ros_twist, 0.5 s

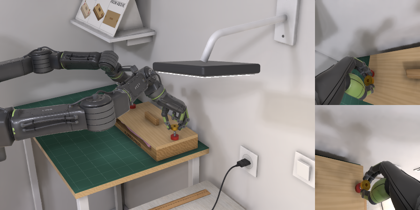R 675 -208 112, -1 2 -100, 90 -43 -1, 21, tips 15 28 124, 24 64 125, 6 64 126, -11 43 56, -22 42 51. L 645 97 116, -1 0 -100, -84 -54 0, 20, tips 16 -28 124, 24 -62 125, 6 -65 125, -11 -43 57, -22 -42 51. Base. Camera -64 -1379 805, 46 79 -40, 86 -51 -3

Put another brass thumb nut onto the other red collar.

right_twist: {linear: {x: 0.000, y: 0.000, z: 0.000}, angular: {x: 0.00, y: 0.00, z: 0.00}}
right_gripper: {position: 0.006}
right_thumb: {thumb_x: 0.000, thumb_y: 0.000, thumb_z: 0.000}
right_index: {index_x: 0.000, index_y: 0.000, index_z: 0.000}
right_middle: {middle_x: 0.000, middle_y: 0.000, middle_z: 0.000}
right_ring: {ring_x: 0.000, ring_y: 0.000, ring_z: 0.000}
right_little: {little_x: 0.000, little_y: 0.000, little_z: 0.000}
left_twist: {linear: {x: 0.051, y: 0.048, z: 0.003}, angular: {x: 0.01, y: 0.00, z: 0.54}}
left_gripper: {position: 0.005}
left_thumb: {thumb_x: 0.000, thumb_y: 0.000, thumb_z: 0.000}
left_index: {index_x: 0.000, index_y: 0.000, index_z: 0.000}
left_middle: {middle_x: 0.000, middle_y: 0.000, middle_z: 0.000}
left_ring: {ring_x: 0.000, ring_y: 0.000, ring_z: 0.000}
left_little: {little_x: 0.000, little_y: 0.000, little_z: 0.000}
cmd_vel: {linear: {x: 0.000, y: 0.000}, angular: {z: 0.000}}
